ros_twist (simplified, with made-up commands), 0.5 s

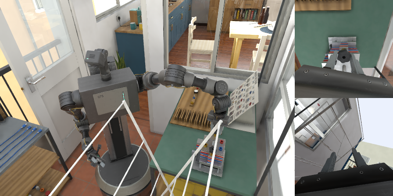R 344 -174 785, 81 19 55, -31 -67 68, 50. L 526 520 967, 0 0 -100, 82 57 0, 39. Base. Camera 1220 -90 1862, -77 23 -59, 33 94 -6

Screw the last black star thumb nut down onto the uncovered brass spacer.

right_twist: {linear: {x: 0.000, y: 0.000, z: 0.000}, angular: {x: 0.00, y: 0.00, z: 0.00}}
right_gripper: {position: 0.050}
left_twist: {linear: {x: 0.000, y: 0.000, z: -0.002}, angular: {x: 0.00, y: -0.01, z: -1.30}}
left_gripper: {position: 0.000}
cmd_vel: {linear: {x: 0.000, y: 0.000}, angular: {z: 0.000}}
